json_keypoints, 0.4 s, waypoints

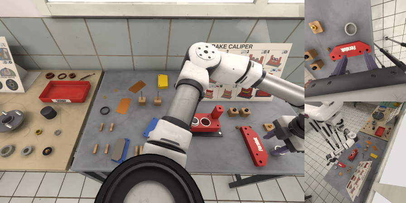R 412 -473 93, 0 3 -100, -100 7 0, 50. Base. Head -3 52. Camera 245 -4 604, 62 -3 -79, -5 -100 0
{"arm": {"points": [411.9, -477.3, 212.7, 446.6, -475.9, 92.7, 377.1, -471.1, 92.9]}, "base": [0.0, 0.0, 0.000], "head": [-0.051, 0.906]}

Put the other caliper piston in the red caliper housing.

{"arm": {"points": [399.2, -543.3, 196.7, 434.5, -545.3, 76.8, 365.0, -540.5, 76.5]}}
